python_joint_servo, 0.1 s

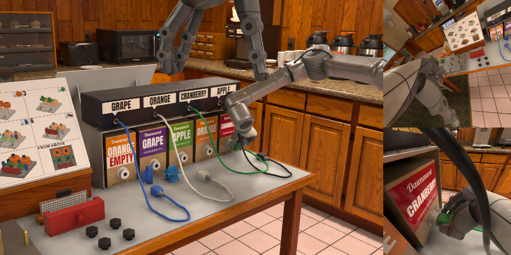R joints 77 62 -100 76 -123 84 -8, 669 -515 54, 48 -28 -83, -49 -87 1, 23, tips 15 30 134, 27 69 135, 7 70 136, -11 47 60. L joints 7 98 44 117 102 -100 35, 428 492 508, 0 0 -100, -100 0 0, 104, tips 9 10 133, 25 -112 135, 7 -113 135, -11 -113 131. Torso joints 704. Base. Camera 260 997 580, 36 -89 -28, -93 -38 2
right.servo_j([1.342, 1.075, -1.747, 1.321, -2.154, 1.462, -0.143])
right.gripper.move(0.023)
right.move_thumb(0.015, 0.030, 0.134)
right.move_index(0.027, 0.069, 0.135)
right.move_middle(0.007, 0.070, 0.136)
right.move_ring(-0.011, 0.047, 0.060)
left.servo_j([0.128, 1.713, 0.772, 2.049, 1.777, -1.739, 0.612])
left.gripper.move(0.104)
left.move_thumb(0.009, 0.010, 0.133)
left.move_index(0.025, -0.112, 0.135)
left.move_middle(0.007, -0.113, 0.135)
left.move_ring(-0.011, -0.113, 0.131)
torso.move(0.704)
base.move(0.000, 0.000, 0.000)

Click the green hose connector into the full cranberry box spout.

right.servo_j([1.340, 1.061, -1.741, 1.278, -2.159, 1.443, -0.163])
right.gripper.move(0.009)
right.move_thumb(0.020, 0.072, 0.115)
right.move_index(0.023, 0.047, 0.127)
right.move_middle(0.006, 0.046, 0.125)
left.servo_j([0.126, 1.720, 0.763, 2.047, 1.778, -1.728, 0.611])
